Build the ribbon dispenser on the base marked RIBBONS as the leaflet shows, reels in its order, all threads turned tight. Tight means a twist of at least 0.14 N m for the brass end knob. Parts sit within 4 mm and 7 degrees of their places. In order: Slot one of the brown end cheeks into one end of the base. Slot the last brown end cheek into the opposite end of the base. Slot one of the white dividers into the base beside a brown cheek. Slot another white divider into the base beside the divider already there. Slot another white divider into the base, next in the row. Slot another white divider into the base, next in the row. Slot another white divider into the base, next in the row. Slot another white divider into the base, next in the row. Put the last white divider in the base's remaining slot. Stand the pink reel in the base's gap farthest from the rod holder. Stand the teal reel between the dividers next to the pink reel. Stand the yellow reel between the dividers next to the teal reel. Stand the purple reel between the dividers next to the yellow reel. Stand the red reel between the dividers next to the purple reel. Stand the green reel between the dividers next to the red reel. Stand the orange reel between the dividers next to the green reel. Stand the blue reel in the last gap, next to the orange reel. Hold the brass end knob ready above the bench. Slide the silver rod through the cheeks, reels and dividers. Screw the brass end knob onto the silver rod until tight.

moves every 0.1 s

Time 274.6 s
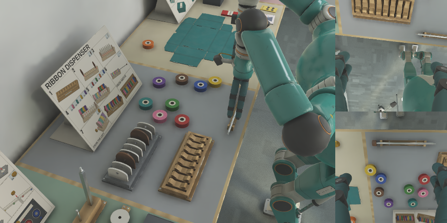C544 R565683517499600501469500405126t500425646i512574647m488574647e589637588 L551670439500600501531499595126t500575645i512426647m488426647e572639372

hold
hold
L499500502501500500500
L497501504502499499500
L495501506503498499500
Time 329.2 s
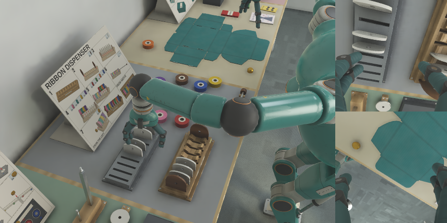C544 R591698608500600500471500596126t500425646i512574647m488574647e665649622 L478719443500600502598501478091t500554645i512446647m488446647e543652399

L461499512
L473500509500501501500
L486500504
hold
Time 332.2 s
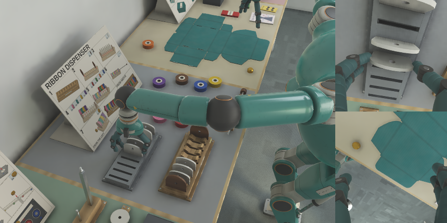C544 R591698608500600500471500596126t500425646i512574647m488574647e665649622 L469733446499600502598501478072t500542645i512461646m488446647e536662413

L500472500
L505458499
L514454498
L531465495500500499500
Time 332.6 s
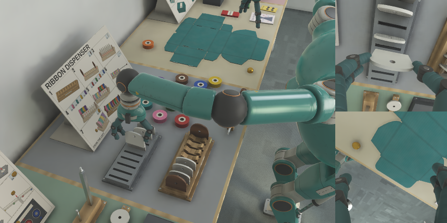C544 R591698608500600500471500596126t500425646i512574647m488574647e665649622 L473715445498600502598502478072t500542645i512461646m488446647e538654409

L546482492e523479459
L554494490
L557499490500500499500
L558501490
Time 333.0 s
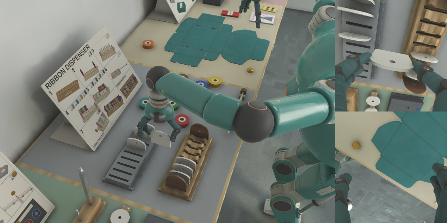C544 R591698608500600500471500596126t500425646i512574647m488574647e665649622 L496713441499600501598502478072t500542645i512462646m488446647e549648391

L556502491499500498500
L549512493499500496500
L538524494499500495500
L521529496498500495500e502502497
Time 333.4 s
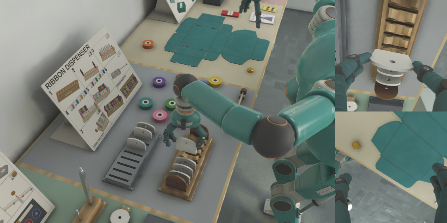C544 R591698608500600500471500596126t500425646i512574647m488574647e665649622 L515719438503600499597497478072t500542645i512462646m488446647e558649380

L507527499499500495500
L501516501
hold
hold
hold
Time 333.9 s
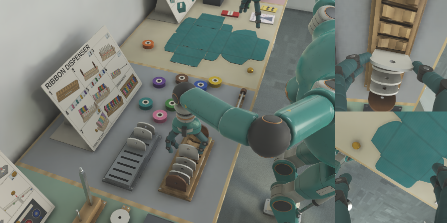C544 R591698608500600500471500596126t500425646i512574647m488574647e665649622 L516725438506600499597494478072t500542645i512462646m488446647e557649381

L500505501499500500500
L500510501498499499500
L500510501
L499507500499500500500
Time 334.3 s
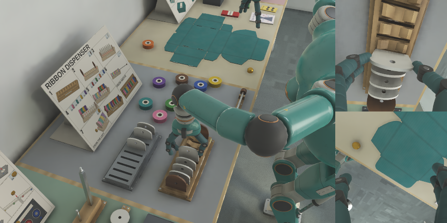C544 R591698608500600500471500596126t500425646i512574647m488574647e665649622 L516728438507600497597492479072t500542645i512462646m488446647e555650382

L500506500
L500505500
L499503500
L498502501
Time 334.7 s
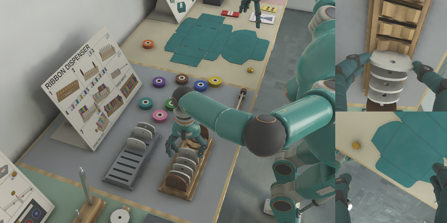C544 R591698608500600500471500596126t500425646i512574647m488574647e665649622 L516730438507600497597492479072t500542645i512462646m488446647e554651382

L499502500501500503500
L501503499502500505500
L503504499502500505500
L503505499502500504500
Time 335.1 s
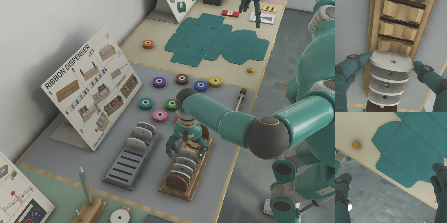C544 R591698608500600500471500596126t500425646i512574647m488574647e665649622 L516731438502600498598498479072t500543645i512462646m488446647e556651380

L502506500
L501506500
hold
L500501500
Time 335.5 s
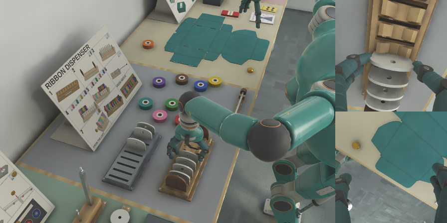C544 R591698608500600500471500596126t500425646i512574647m488574647e665649622 L516733438500600500598500479072t500543645i512462646m488446647e557652380

hold
hold
Lt500517500i500482500
Lt500523498i500478499
Lt500528494i500478498
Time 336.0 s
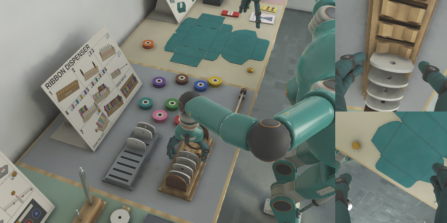C544 R591698608500600500471500596126t500425646i512574647m488574647e665649622 L516734438500600500598500479095t500559645i512447647m488446647e557652380

Lt500509498i500487498
Lt500494501i500499500
Lt500488503i500504501
Lt500490502i500506501
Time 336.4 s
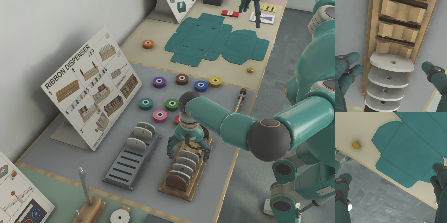C544 R591698608500600500471500596126t500425646i512574647m488574647e665649622 L516734438500600500598500479096t500557645i512443646m488446647e557652380

hold
hold
hold
hold
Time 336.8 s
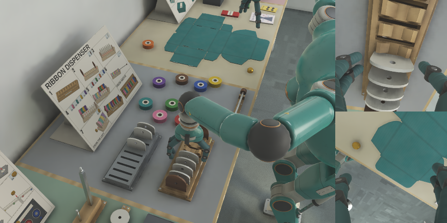C544 R591698608500600500471500596126t500425646i512574647m488574647e665649622 L516734438500600500598500478091t500554645i512446646m488446647e557652380

hold
L500488500
L497476501
L486469505
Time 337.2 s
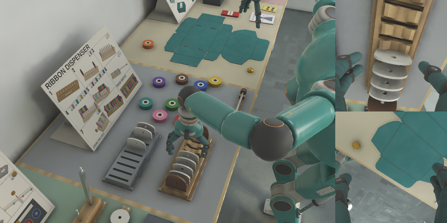C544 R591698608500600500471500596126t500425646i512574647m488574647e665649622 L515727438500600500598500479091t500554645i512446646m488446647e558651379

L472471509
L459481513500500500500
L452492516501500501500e476498531
L449498516
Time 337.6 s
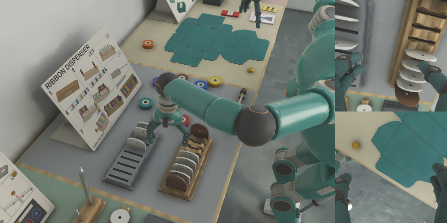C544 R591698608500600500471500596126t500425646i512574647m488574647e665649622 L497720444500600501598500479091t500554645i512446646m488446647e550649389

L449499516501501501500
L450500516
L452499515
L462499512
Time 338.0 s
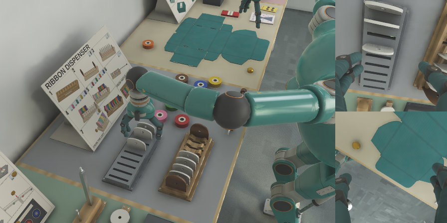C544 R591698608500600500471500596126t500425646i512574647m488574647e665649622 L478719450500600502597500478091t500554645i512446646m488446647e539653406

L473500508e489505529
L486500504
hold
L499500499500500501500
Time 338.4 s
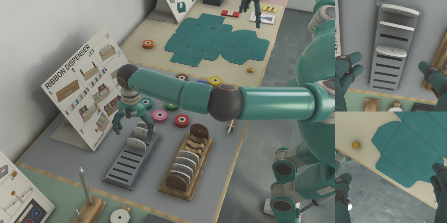C544 R591698608500600500471500596126t500425646i512574647m488574647e665649622 L471719452500600502597501478091t500554645i512446646m488446647e536655415

hold
L500502500
L501510500
L500518499501500500500
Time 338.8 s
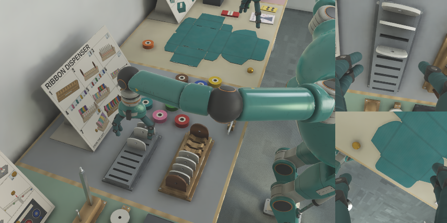C544 R591698608500600500471500596126t500425646i512574647m488574647e665649622 L471722452499600502597501478091t500554645i512446646m488446647e536656414

L500524499
L500526499
L500523500
L500517500
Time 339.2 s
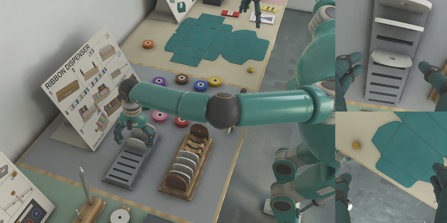C544 R591698608500600500471500596126t500425646i512574647m488574647e665649622 L471732452499600503597501478091t500554645i512446646m488446647e536661414

L500509500
L500503500
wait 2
Lt500488500i500518500
hold
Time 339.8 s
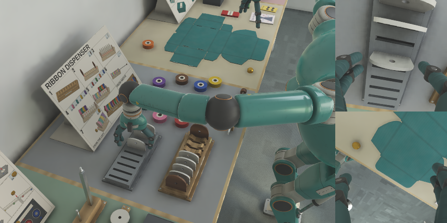C544 R591698608500600500471500596126t500425646i512574647m488574647e665649622 L471733452499600503597502478091t500554645i512446646m488446647e535662414

Li500515500
hold
Lt500495499i500507500
Lt500491499i500510500
Lt500488498i500513499
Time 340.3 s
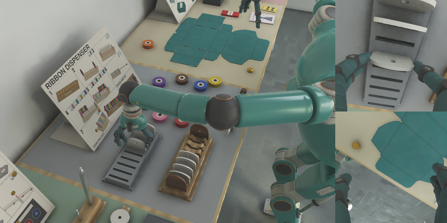C544 R591698608500600500471500596126t500425646i512574647m488574647e665649622 L471733452499600503597502478073t500543645i512461647m488446647e535662414

Lt500487499i500515499
Li500518498
Li500522497
hold
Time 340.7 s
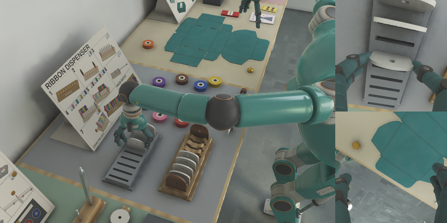C544 R591698608500600500471500596126t500425646i512574647m488574647e665649622 L471733452499600503597502478071t500542645i512461647m488446647e535662414

hold
L500487500
L501472500
L505458500e506477494
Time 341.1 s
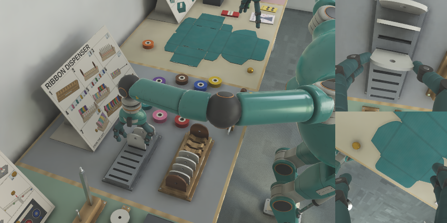C544 R591698608500600500471500596126t500425646i512574647m488574647e665649622 L471725452499600503597502478072t500542645i512462647m488446647e536659413

L513454498e510473488
L531465495e515474473
L547482492
L555493491499500499500
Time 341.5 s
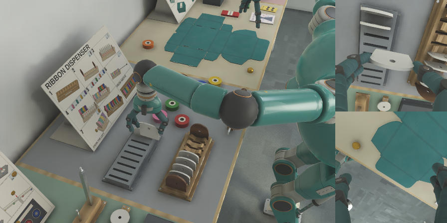C544 R591698608500600500471500596126t500425646i512574647m488574647e665649622 L487713449498600502597502478072t500542645i512462647m488446647e542649402

L557499491
L557500491
L556502491499500498500
L549512493499500496500e517499479
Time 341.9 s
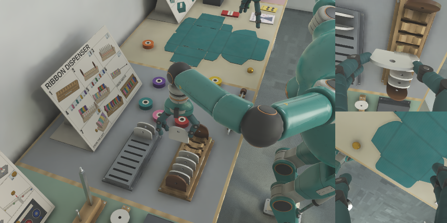C544 R591698608500600500471500596126t500425646i512574647m488574647e665649622 L511713446499600501597501477072t500542645i512462647m488446647e553647386

L538523495499500495500
L521528498499500495500
L508527499498500495500
L501517500
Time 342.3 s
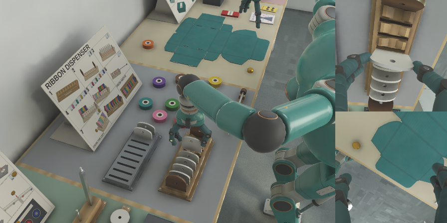C544 R591698608500600500471500596126t500425646i512574647m488574647e665649622 L519724444506600498597494478072t500542645i512462647m488446647e554649384

hold
hold
hold
L500505500501500500500
L500509500501499500500
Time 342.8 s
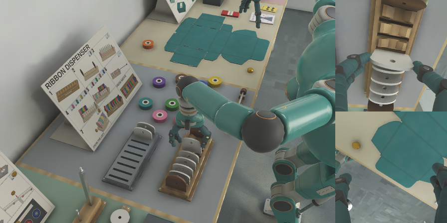C544 R591698608500600500471500596126t500425646i512574647m488574647e665649622 L518726445506600499597494478072t500542645i512462647m488446647e554649384

L500509500
L500507500
L500506500
L500506500
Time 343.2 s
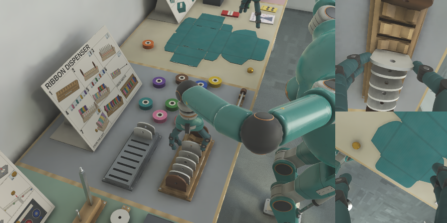C544 R591698608500600500471500596126t500425646i512574647m488574647e665649622 L518729445506600499597494478072t500542645i512462647m488446647e553651384

L499504501
L498502501500500501500
L499502500501500503500
L502503499502500505500
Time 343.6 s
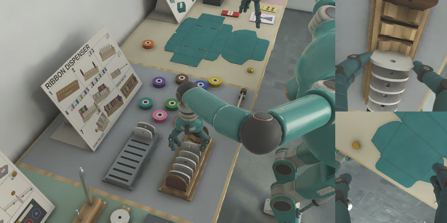C544 R591698608500600500471500596126t500425646i512574647m488574647e665649622 L518730445505600499598495478072t500543645i512462647m488446647e553651384

L503504499502500505500
L503505499502500504500
L502506500
L501506500
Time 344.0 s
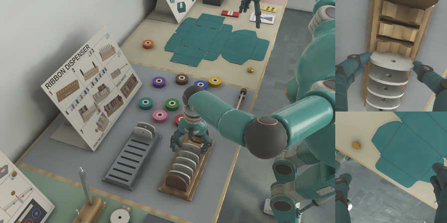C544 R591698608500600500471500596126t500425646i512574647m488574647e665649622 L519733444499600502598502478072t500543645i512462647m488446647e555652381

hold
hold
hold
Lt500517500i500481500
Lt500523497i500477498
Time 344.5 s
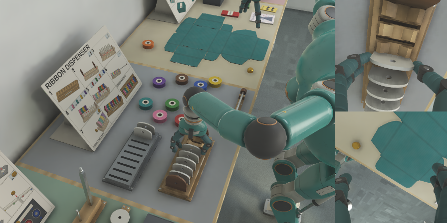C544 R591698608500600500471500596126t500425646i512574647m488574647e665649622 L519733445499600502598502478074t500544646i512461648m488446647e555652381

Lt500528495i500477498
Lt500509499
Lt500494502i500500499
Lt500488503i500505501
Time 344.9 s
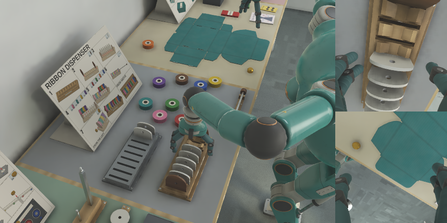C544 R591698608500600500471500596126t500425646i512574647m488574647e665649622 L519733444499600502598502478106t500566643i512439646m488446647e555652382

Lt500490502i500506501
hold
Lt500498500i500502500
hold
hold
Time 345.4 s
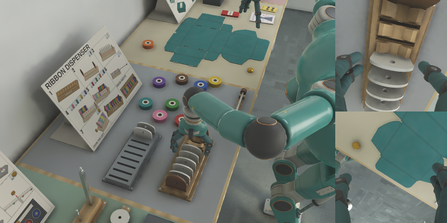C544 R591698608500600500471500596126t500425646i512574647m488574647e665649622 L519733444499600502598502478091t500554646i512446647m488446647e555652381

hold
L499488500
L497476501
L485470507e498488507
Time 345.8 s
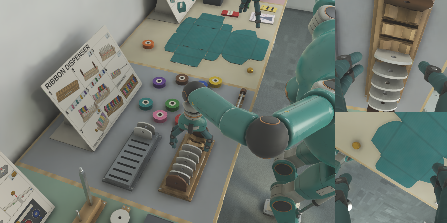C544 R591698608500600500471500596126t500425646i512574647m488574647e665649622 L518728445499600502598502478091t500554645i512446647m488446647e556651381

L473472513
L461481519
L455492522
L452498524
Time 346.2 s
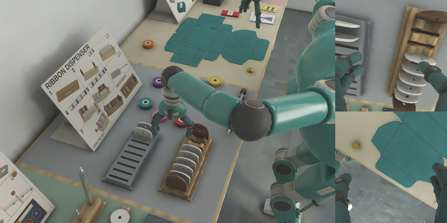C544 R591698608500600500471500596126t500425646i512574647m488574647e665649622 L501720453499600502598501478091t500554645i512446647m488446647e548648392

L451499523
L453499523e478507543
L455499521500501501500e482507543
L464498518e485507539
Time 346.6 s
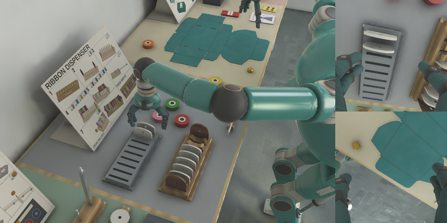C544 R591698608500600500471500596126t500425646i512574647m488574647e665649622 L481719463500600503597501477091t500554645i512446647m488446647e538652411

L475499512
L487499506
hold
L499500500
